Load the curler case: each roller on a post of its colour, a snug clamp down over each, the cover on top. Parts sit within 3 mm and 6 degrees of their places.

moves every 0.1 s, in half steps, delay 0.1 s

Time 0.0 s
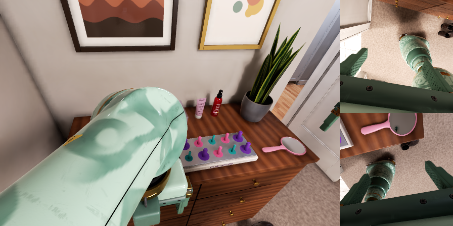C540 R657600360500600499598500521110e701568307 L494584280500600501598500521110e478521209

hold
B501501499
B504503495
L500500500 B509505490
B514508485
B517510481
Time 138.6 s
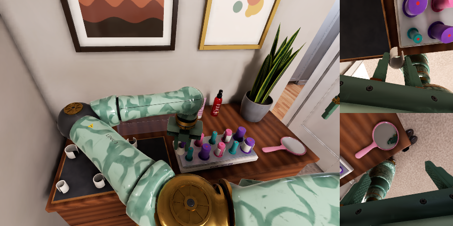C540 R670600372500600499599500490110e696568309 L520625350499600499599500486028e450573325

L604500532502506498500
L604500532500506498500
L604500532500506498500
L606500532502506498500
L606500532502506498500e602506542
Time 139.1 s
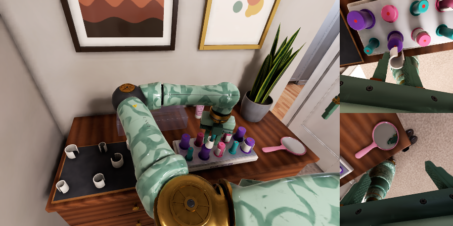C540 R670600372500600499599500490110e696568309 L549625360499600499598500480028e476571346

L604500532500508498500e600508531
L600502531500508498500e600510523
L585506525502506498500
L562512519
L534508512
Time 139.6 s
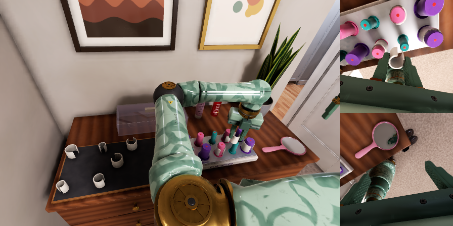C540 R671600372500600499599500490110e696568309 L575626367499600499597500474028e503572354

L511504504
hold
L500500502
hold
hold
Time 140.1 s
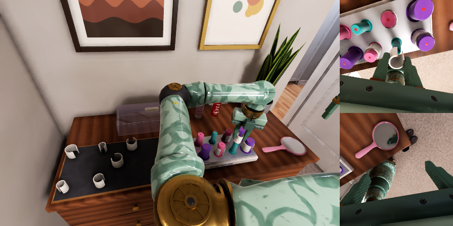C540 R670600372500600500599500490110e696568309 L578627369500600500597500474028e508573355

hold
L498504498
L500508498
L502516500
L500522500
L500530498
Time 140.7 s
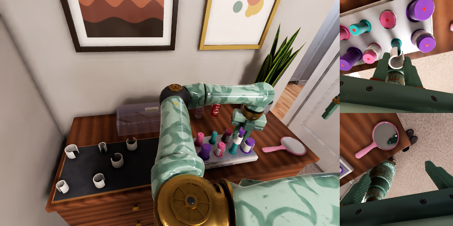C540 R670600372500600499599500490110e696568309 L579629369500600500597500474028e508575355

L500538498
L500550498
L500556500
L500552498
L500544498
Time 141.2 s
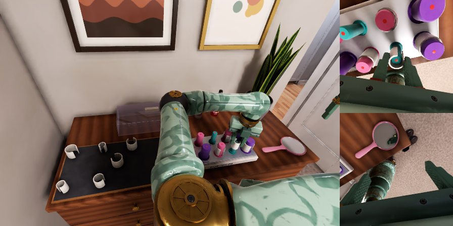C540 R670600372500600500599500490110e696568309 L579638369500600500597500474028e508581354

L500536498
L500528498
hold
hold
hold
